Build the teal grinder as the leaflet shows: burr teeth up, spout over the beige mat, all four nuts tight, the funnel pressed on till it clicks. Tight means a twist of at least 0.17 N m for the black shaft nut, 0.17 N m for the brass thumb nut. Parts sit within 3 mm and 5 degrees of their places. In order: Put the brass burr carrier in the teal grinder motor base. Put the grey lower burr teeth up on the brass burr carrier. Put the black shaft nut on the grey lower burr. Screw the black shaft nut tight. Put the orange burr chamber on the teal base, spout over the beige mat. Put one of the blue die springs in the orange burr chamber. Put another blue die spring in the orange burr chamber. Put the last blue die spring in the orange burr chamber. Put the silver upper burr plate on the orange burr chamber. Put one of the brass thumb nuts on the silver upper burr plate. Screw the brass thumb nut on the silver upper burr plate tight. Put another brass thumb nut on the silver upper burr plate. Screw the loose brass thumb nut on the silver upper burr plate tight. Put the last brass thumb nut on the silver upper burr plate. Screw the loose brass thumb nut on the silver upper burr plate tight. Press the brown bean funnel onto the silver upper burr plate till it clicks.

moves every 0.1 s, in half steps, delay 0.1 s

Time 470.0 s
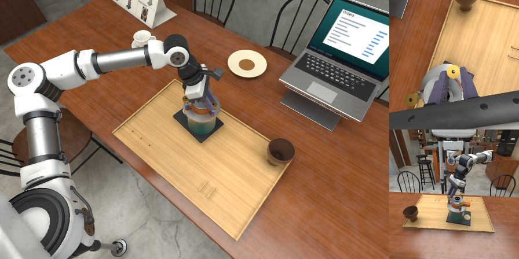C560 R511653361543590493485500401023e399607341

R501500501500500500515
R501500501500500500509
hold
hold
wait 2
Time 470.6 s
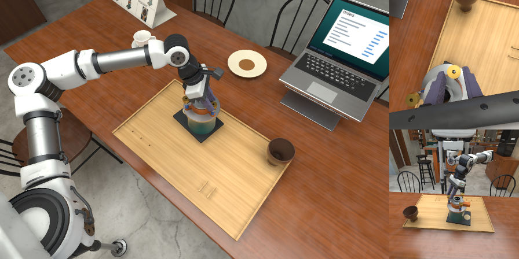C560 R511653361543590493485500401032e399607342

R499500499500500503500
R500502500503500509500
R501504499503500517500
R503506500504500524500
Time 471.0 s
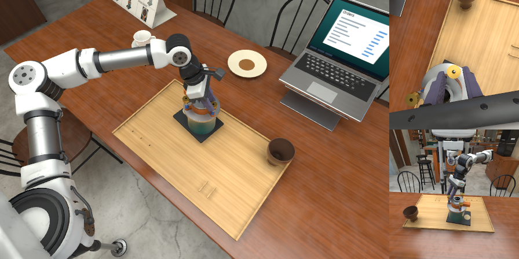C560 R511654361538592495486500401032e402604342

R503506497504500530500
R503506500505500534500
R503504500507500535500e569480508
R503504500505500534500e565496509
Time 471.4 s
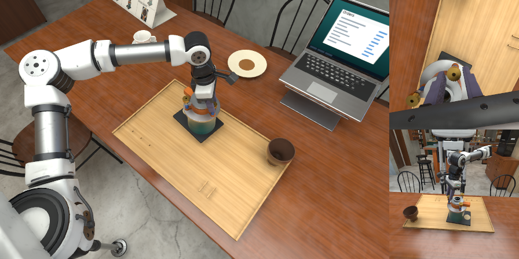C560 R512655361516599498485500401032e415597343

R501504499504500527500
R500504500503500520500
R500502500503500511500
hold
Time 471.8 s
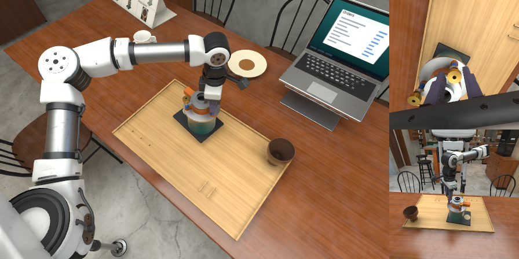C560 R512656361501600500486500401032e423596344

R500500500
hold
hold
R500500500500474500500e501510504
R500500500500442500500e500516506
